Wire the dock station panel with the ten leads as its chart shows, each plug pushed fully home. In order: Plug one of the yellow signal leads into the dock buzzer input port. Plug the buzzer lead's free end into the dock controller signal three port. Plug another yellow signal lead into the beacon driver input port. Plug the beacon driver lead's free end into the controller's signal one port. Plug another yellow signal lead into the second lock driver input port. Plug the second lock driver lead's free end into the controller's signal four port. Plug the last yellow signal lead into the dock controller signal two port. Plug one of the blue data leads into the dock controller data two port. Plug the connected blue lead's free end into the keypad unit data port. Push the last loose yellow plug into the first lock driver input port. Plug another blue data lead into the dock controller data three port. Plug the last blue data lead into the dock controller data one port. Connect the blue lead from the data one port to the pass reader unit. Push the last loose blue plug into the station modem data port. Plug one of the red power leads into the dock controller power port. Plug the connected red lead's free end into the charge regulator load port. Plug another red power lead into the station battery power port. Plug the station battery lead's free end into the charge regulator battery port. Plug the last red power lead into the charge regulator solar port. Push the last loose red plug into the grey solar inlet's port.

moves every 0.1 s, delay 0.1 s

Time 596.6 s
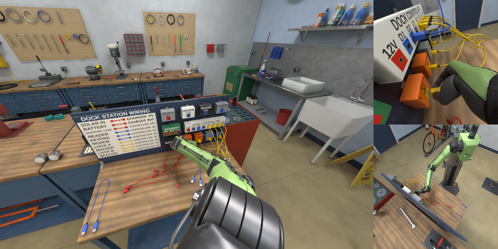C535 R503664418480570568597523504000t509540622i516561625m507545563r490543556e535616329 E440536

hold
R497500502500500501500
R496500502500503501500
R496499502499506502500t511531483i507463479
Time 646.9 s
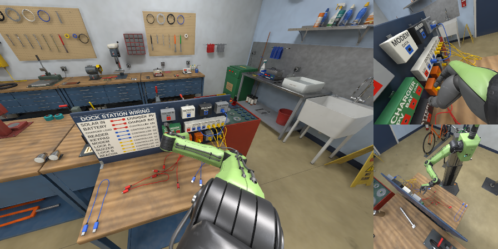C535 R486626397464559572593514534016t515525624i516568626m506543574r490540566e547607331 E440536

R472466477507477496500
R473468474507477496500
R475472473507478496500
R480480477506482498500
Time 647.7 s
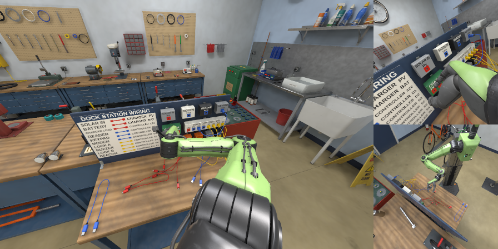C535 R468607380436553556565498576016t515525624i516568626m506543574r490540566e555592337 E440536

hold
B499500500
R500500500 B491500498
B476500494
B461500488
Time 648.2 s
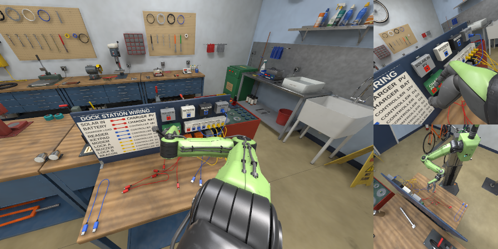C536 R469607380436553556565498576016t515525624i516568626m506543574r490540566e556592336 E440536

B454501484
B455501485
B464501489
B479500495
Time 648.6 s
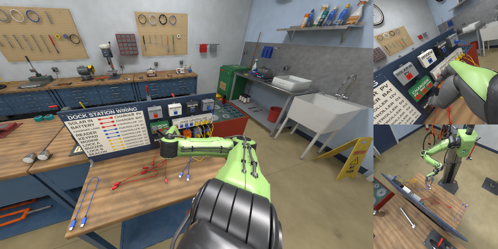C535 R468606381436552556565498576016t515525624i516568626m506543574r490540566e553593337 E440536

hold
hold
R497501502500500500500
hold
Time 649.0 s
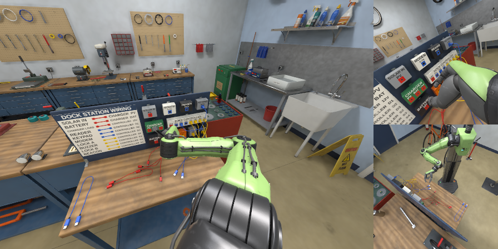C535 R469607380436553556565498576016t515525624i516568626m506543574r490540566e555592336 E440536

hold
hold
hold
hold
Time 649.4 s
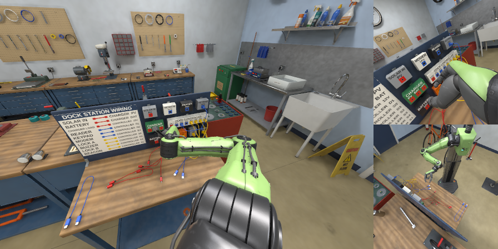C535 R468607381436552556565498576016t515525624i516568626m506543574r490540566e554592337 E440536

hold
hold
R501501499
R500505500e500505500
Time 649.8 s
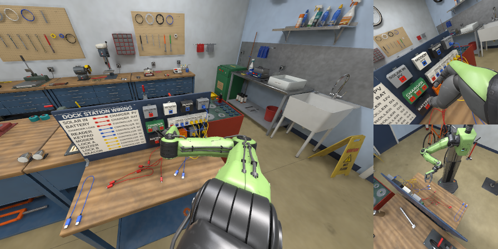C535 R468607381436552556565498576016t515525624i516568626m506543574r490540566e555592337 E440536

R499510500e499512500
R499515500e499518500
R500520500e500520500
R500525500e501522499
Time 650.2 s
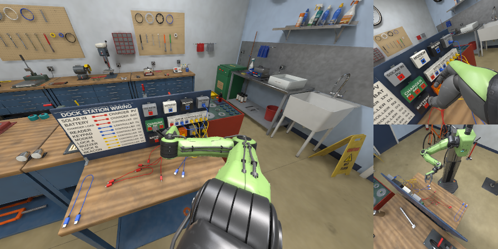C535 R469607381436552556565498576016t515525624i516568626m506543574r490540566e555592337 E440536

R499528499e501523499
R499526499e501523499
R499523499e500522500
R499523499e500523500
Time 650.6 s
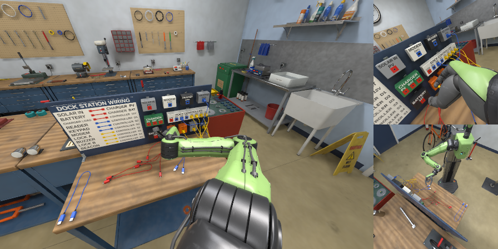C535 R469608381435553555564499576016t515525624i516568626m506543574r490540566e556592336 E440536

R499523500e500523500
R499522500e500523500
R499521499e500522500
R499523499e500522500
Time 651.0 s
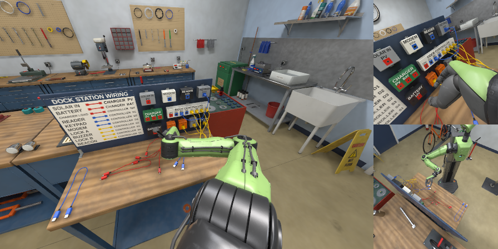C535 R469608381435553555564499576016t515525624i516568626m506543574r490540566e556592337 E440536

R499523499e500522500
R500523500e500523500
R500522500e500523500
R499523500e500523500
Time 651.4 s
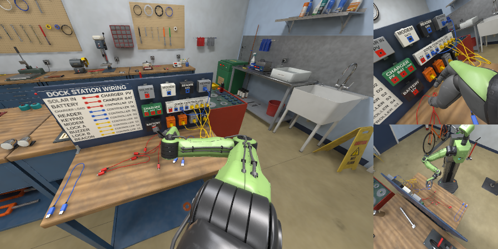C535 R469608381435553555564499576016t515525624i516568626m506543574r490540566e556592337 E440536

R499522499e500523500
R499522499e500523500
R499521499e499523500
R499517500e498523500
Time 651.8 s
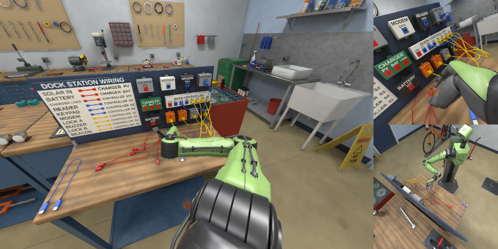C535 R469608381436552556565498576016t515525624i516568626m506543574r490540566e556592337 E440536

R499511500e498516500
R500506499e500507500
hold
R501500500
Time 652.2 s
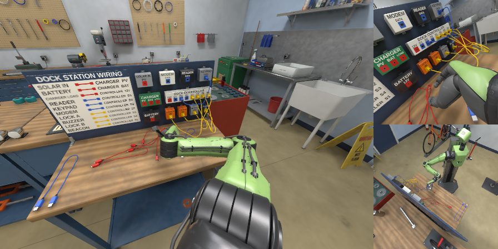C535 R468607380436552556565498576016t515525624i516568626m506543574r490540566e555592337 E440536

hold
hold
R499500501500499500500
R495499503502495499500
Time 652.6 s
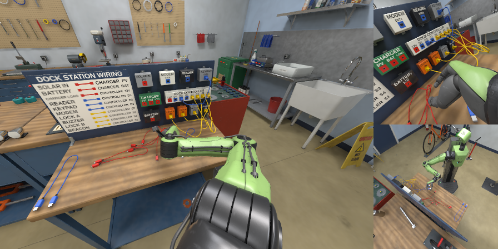C535 R468607381436552556565498576016t515525624i516568626m506543574r490540566e555592337 E440536

R490499506504490497500
R483501509505483495500
R477502511506477493500
R475505509504475491500
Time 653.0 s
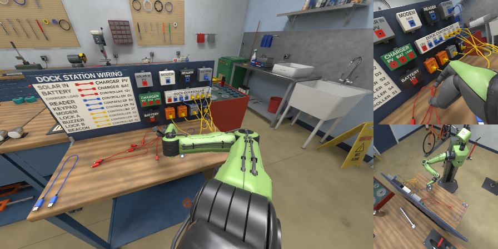C535 R464606383430552549553491585016t515525624i516568626m506543574r490540566e557583339 E440536

R474509506503474490500
R476511504503474489500
R480511503503475489500
R484510503503475489500
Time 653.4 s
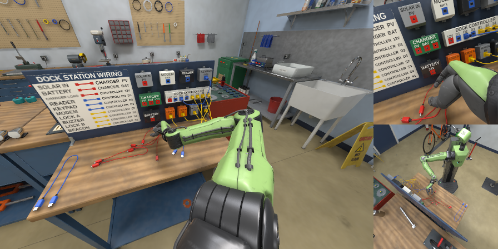C535 R453610385424561524515480597016t515525624i516568626m506543574r490540566e556565344 E440536

R487509502504474488500
R490507502504475489500
R494505501504475489500
R497503501505475490500
